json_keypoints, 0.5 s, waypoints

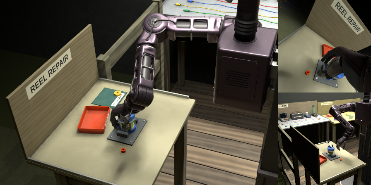R 439 115 124, 1 0 -100, 97 -24 1, 28, tips 13 19 105, 20 60 106, 6 60 105, -9 34 55, -18 32 50. Base. Camera -99 1067 1075, 35 -73 -59, -92 -39 -6
{"arm": {"points": [438.3, 115.3, 244.0, 415.8, 121.1, 123.9, 462.3, 109.7, 124.1], "thumb": [12.7, 19.3, 104.9], "index": [19.7, 59.8, 105.7], "middle": [5.5, 59.6, 105.2], "ring": [-8.5, 33.5, 55.4], "little": [-17.9, 32.4, 49.9]}, "base": [0.0, 0.0, 0.000]}

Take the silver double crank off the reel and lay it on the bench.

{"arm": {"points": [450.0, 40.9, 286.0, 430.2, 52.8, 165.8, 470.8, 27.7, 166.1], "thumb": [12.6, 19.4, 104.9], "middle": [5.5, 60.2, 105.2], "ring": [-8.6, 33.5, 55.4], "little": [-17.5, 32.5, 50.0]}, "base": [0.1, 0.0, 0.000]}
